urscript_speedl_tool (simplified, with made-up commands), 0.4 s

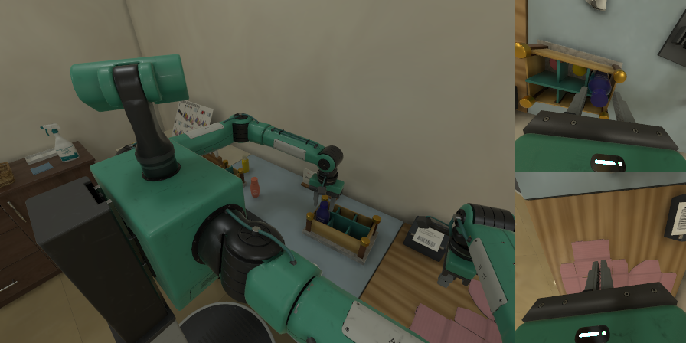R 443 592 337, 0 100 1, 63 -1 78, 4. L 217 621 663, 2 100 2, -83 0 56, 49. Base. Camera 772, -3 56 83, 100 6 0

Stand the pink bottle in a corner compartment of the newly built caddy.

right: speedl(in_tool([0.007, 0.003, -0.068, 0.00, 0.00, 0.00]), a=5)
right: rq_move(239)
left: speedl(in_tool([-0.003, 0.019, -0.061, 0.00, 0.00, 0.00]), a=5)
left: rq_move(141)
set_base([0.000, 0.000, 0.000])
